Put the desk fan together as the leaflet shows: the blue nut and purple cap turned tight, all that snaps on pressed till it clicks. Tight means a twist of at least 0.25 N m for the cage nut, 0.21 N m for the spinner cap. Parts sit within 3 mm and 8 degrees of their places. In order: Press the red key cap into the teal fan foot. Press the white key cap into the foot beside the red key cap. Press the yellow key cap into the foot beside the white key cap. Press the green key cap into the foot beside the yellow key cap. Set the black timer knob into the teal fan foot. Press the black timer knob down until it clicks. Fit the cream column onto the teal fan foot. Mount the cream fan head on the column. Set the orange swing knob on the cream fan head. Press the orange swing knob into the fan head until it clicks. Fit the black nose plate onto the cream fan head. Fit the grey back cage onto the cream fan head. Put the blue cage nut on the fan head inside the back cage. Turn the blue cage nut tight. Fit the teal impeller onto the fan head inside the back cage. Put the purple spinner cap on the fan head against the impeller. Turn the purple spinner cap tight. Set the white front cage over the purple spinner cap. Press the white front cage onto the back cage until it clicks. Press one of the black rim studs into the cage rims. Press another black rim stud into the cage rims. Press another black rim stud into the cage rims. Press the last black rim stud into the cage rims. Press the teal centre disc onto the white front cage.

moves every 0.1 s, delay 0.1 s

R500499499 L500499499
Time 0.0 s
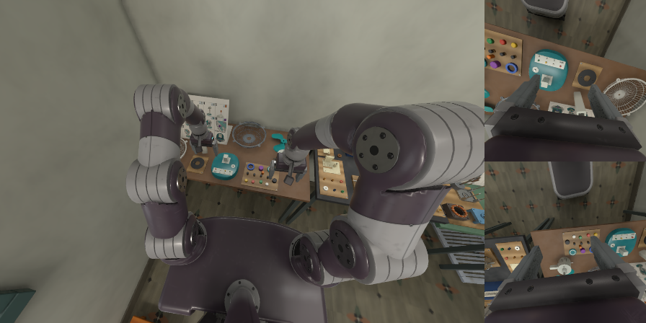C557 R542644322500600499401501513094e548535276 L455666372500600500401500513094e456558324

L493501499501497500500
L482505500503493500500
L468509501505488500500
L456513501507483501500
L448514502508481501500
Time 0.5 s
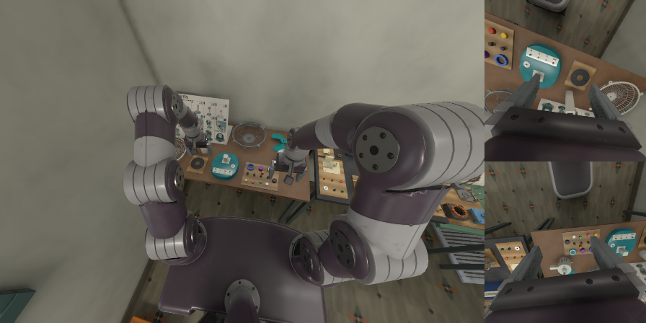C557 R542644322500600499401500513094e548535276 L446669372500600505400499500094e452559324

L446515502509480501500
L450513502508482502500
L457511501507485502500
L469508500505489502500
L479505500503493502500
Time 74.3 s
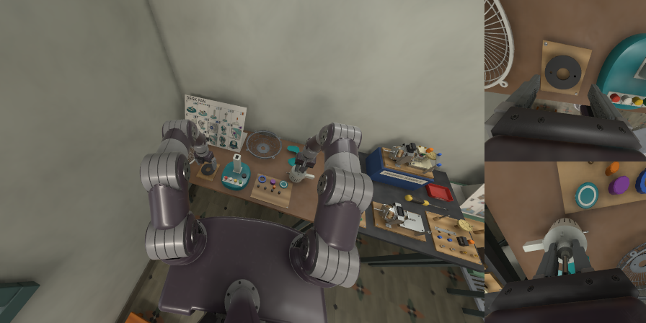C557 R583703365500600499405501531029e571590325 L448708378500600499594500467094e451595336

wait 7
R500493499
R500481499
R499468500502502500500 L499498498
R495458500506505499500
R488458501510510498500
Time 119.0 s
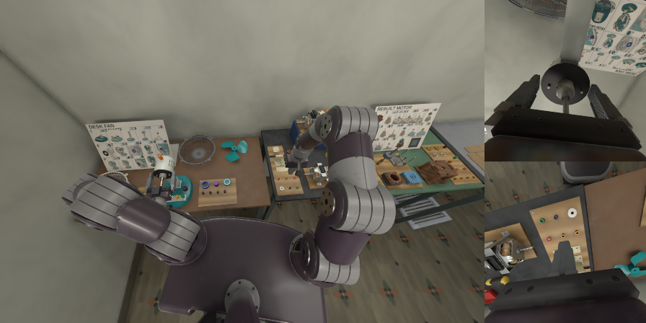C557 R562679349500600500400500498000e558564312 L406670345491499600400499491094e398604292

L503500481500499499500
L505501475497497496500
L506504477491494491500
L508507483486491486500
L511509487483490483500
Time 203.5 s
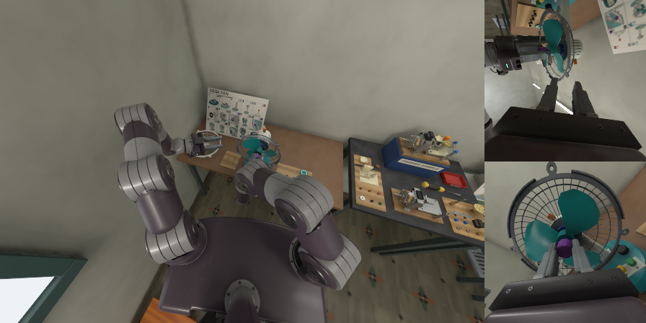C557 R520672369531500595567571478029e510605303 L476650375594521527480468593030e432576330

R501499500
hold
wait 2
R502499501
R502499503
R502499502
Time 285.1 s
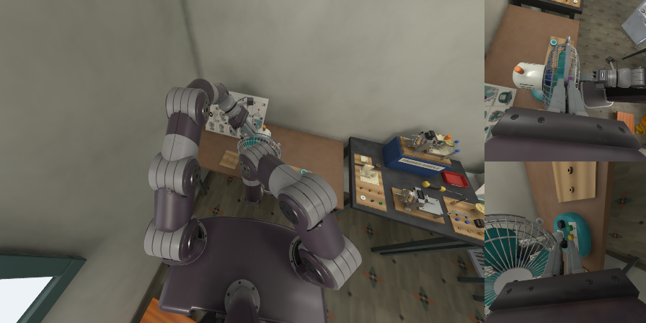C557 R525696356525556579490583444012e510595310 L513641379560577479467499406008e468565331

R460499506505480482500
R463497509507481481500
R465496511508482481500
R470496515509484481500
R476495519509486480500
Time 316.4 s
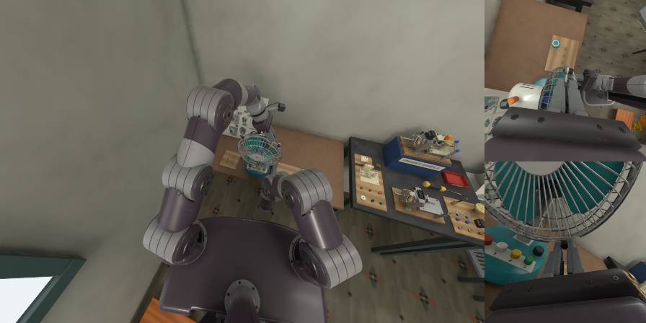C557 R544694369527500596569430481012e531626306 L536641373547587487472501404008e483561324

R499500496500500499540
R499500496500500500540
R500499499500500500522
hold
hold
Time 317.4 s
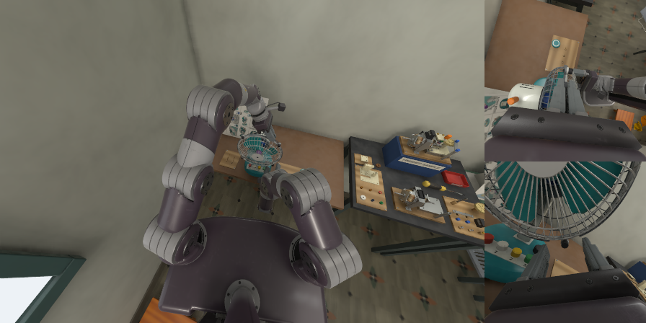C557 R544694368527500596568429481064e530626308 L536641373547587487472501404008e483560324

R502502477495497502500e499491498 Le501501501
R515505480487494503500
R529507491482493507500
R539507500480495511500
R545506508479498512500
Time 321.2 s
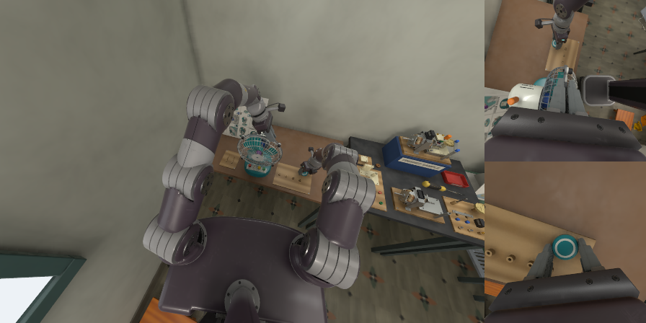C557 R597720372497599515599500517048e580610322 L536642373547587488472501404008e483561324

R499492500500500499490
R499478500501499498490
R495466500505496494500
R491461498510492489500
R486465497514490487500
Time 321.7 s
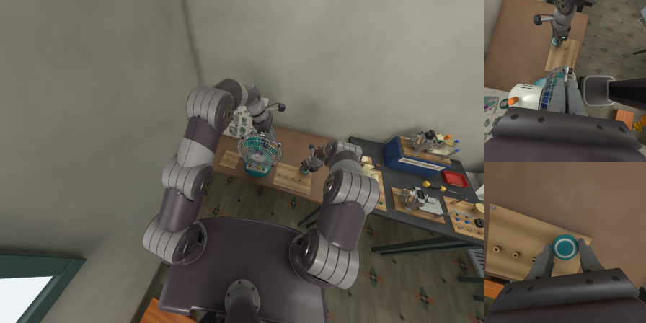C557 R596713372501598518598496519048e578602321 L536642373547587487472501404008e482560324

R484473497515491489500e481474481 Le501503502
R485479497514492491500e480492469 Le502503502
R486482496513492492500e478507455 Le501502501
R485485493513493492500e478514450 Le502502501
R482488491513492493500e482509461
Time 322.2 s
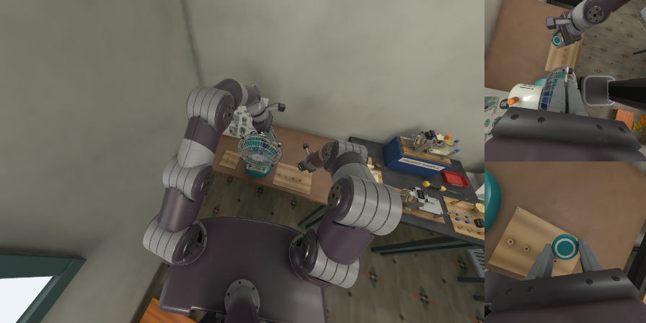C557 R589699371515589544591471530048e568591307 L536642373547587487472501404008e483561324

R479489491513492493500e488496480 Le501502501
R473488489515489492500e490488492 Le500502501
R466486484518486490500e489487497 Le500502501
R460484479520484489500e487491499 Le501502501
R456483477519483488500e486496502 Le501502501
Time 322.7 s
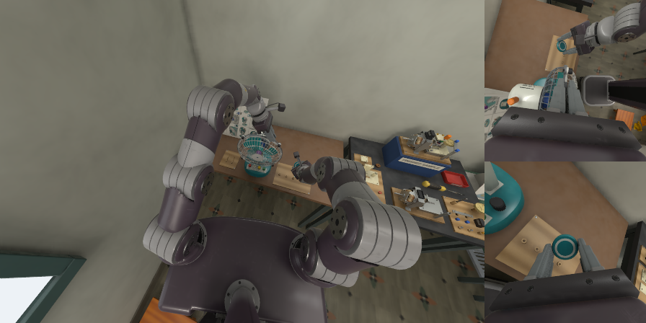C557 R577692366517571569579448534048e560589296 L536642373547587487472501404008e483561324

R454482476518483486500e483501506 Le502502501
R453481478518483485500e480505509 Le502502501
R452481480516483483500e473508512 Le502502501
R451482483513484480500e464508513 Le502502501
R449482489512487478500e452508511
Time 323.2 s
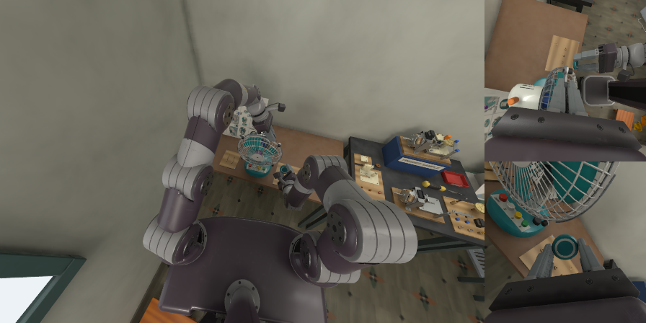C557 R554682355507542590551421533048e550589299 L536642373547587487472501404008e483561325

R449483496512490476500e445510504
R449484504514495477500e443514496 Le501502501
R451485510516499480500
R458487513516502485500
R468491514514504489500
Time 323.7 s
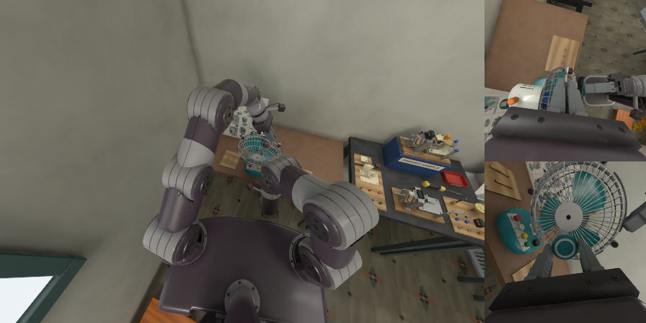C557 R528673355506517598511402516048e523595299 L536642373547587487472501404008e483561325

R480494514510504494500
R491497514506503497500
R498498509
hold
hold
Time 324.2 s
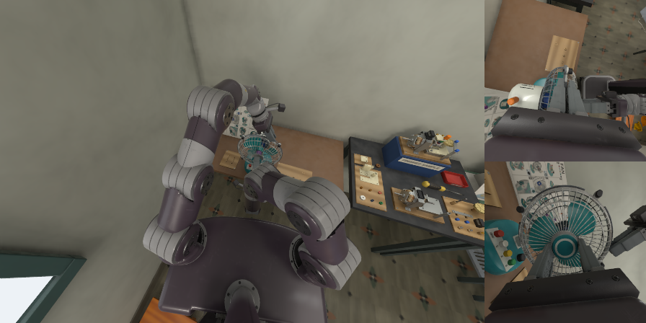C557 R519670362512500599500400500048e515603299 L536642373548587487472501404008e483561324

R500500499
hold
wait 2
R502501503
R504502507501499500500
R504502508
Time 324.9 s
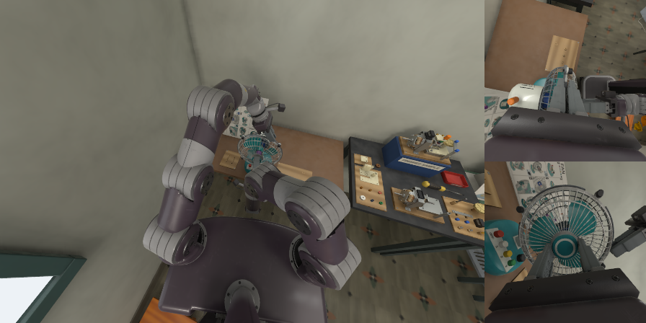C557 R519671363512500599500400500048e516603299 L536642373548587487472501404008e483561325

R502501506
R501500503
hold
hold
R501499504 L500505499
R502499508 L500506498
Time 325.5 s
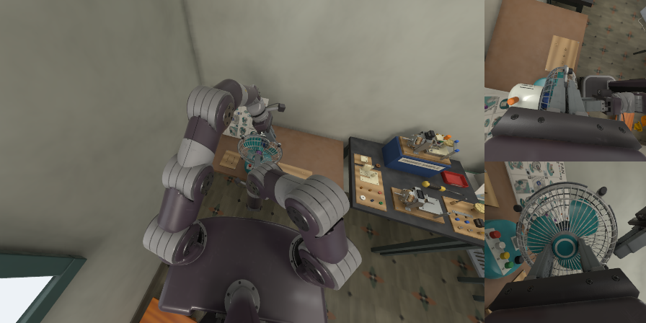C557 R520671365511499599500400499048e518604301 L536642373548587487472501404008e483561325

R502499510 L500508497
R503499512 L500509497
hold
hold
hold
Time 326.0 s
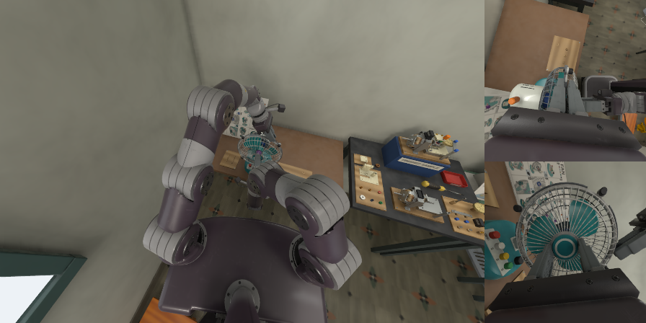C557 R520671367510499599500400499048e519604303 L537642374548587489472504404008e483561326

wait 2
R502500506 L500507498
R501500502 L500506498
R500500499 L500504499
R500500497 L500503500
R500500496
hold
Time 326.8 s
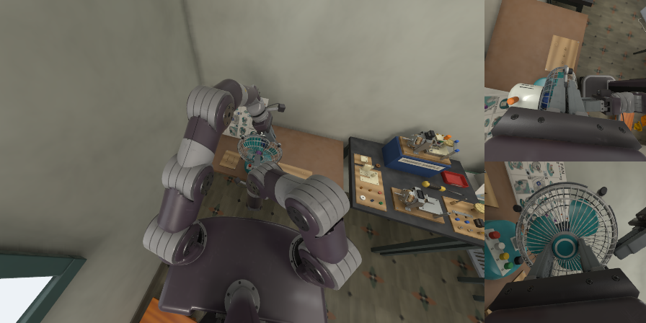C557 R520671366511499599500400499048e518604301 L536642373547587487472501404008e483561324

hold
R500500496500500500512
hold
hold
hold
R499500497 L500502499
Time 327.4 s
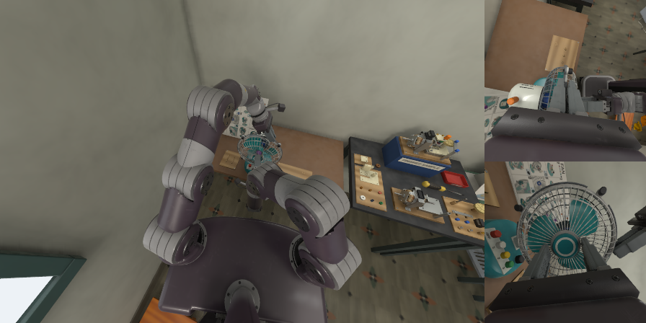C557 R520671365511499599500400499060e517604301 L536642373548587487472501404008e483561325

R499500490 L499501499
R498499486 L499500498
R499499486
R499499491
hold
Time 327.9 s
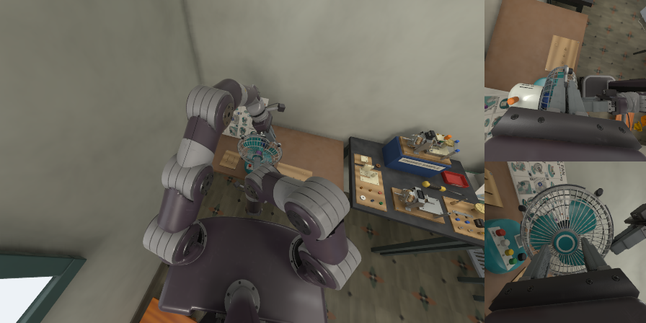C557 R519671360511500599500400500060e515603298 L536642373548587487472501404008e483560324

hold
hold
L500500498500500500532
hold
L500499499
hold
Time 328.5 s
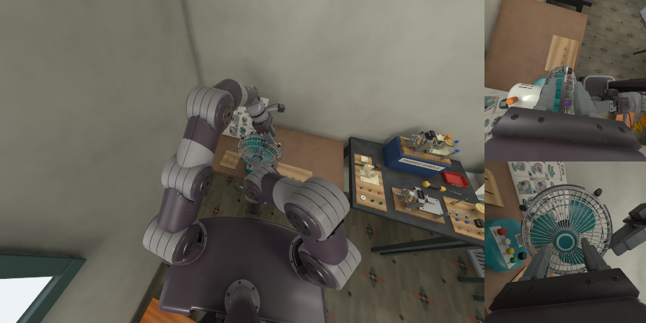C557 R519671359511499599500400499060e515603297 L536642372548587487472501404040e483560324

R507499496 L497494500
R518499492 L492486501
R529500489 L484480502
R534499487 L474479504
R532500488 L468480504
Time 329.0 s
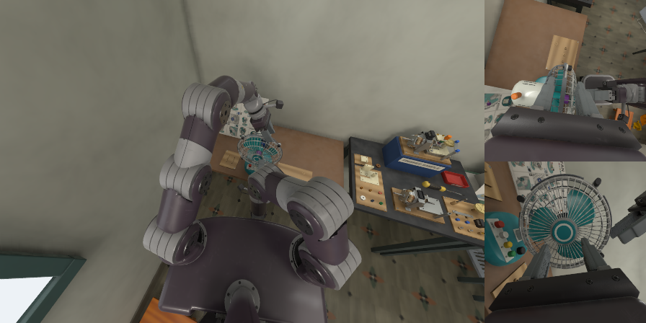C557 R526671357511500599500400500060e519603298 L532637373548587488472501404040e480558323

R523499492 L465481505
R513499495 L465483505
R505499497 L467485504
L473487503
L482491501
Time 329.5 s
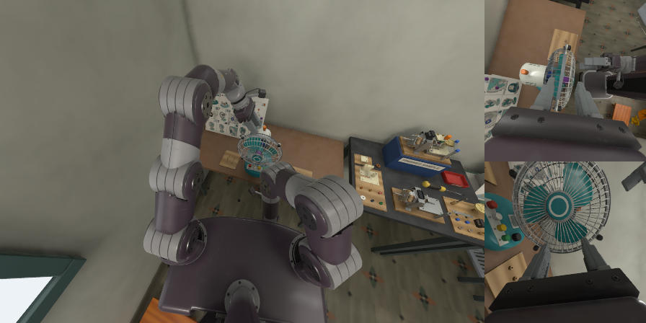C557 R536671353511500599500400500060e526604300 L515628376548587488472502404040e471553321

R501500499 L490495500
hold
hold
R500499499 L501499499
hold
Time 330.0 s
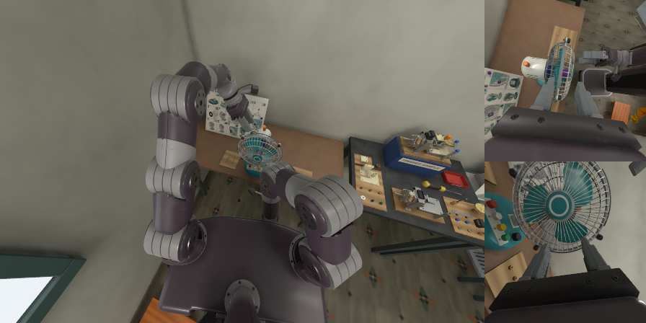C557 R536671353511500599500400500060e526604301 L510626377547587487472501404040e468552321

hold
hold
hold
hold
hold
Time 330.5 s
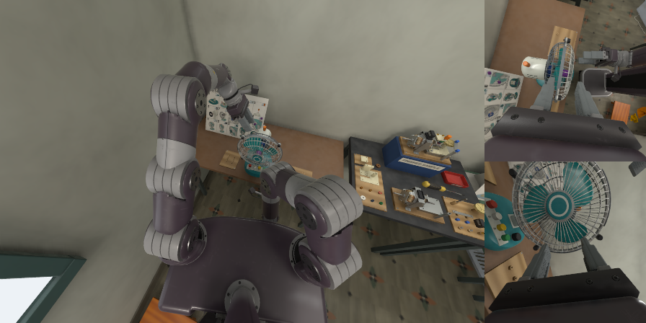C557 R536671353511500599500400499060e526604301 L510626377547587487472501404040e469552321

hold
hold
hold
hold
hold
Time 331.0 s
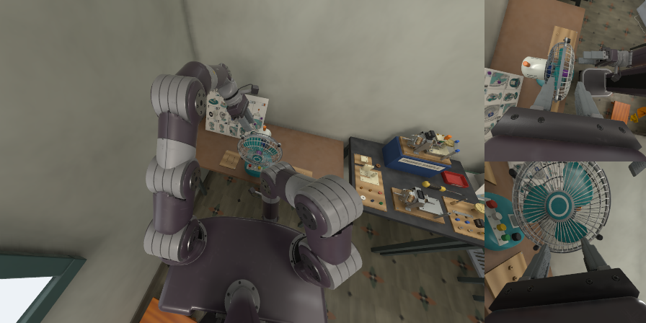C557 R536671353511500599500400499060e526604301 L510626377547587487472501404040e469552321

done
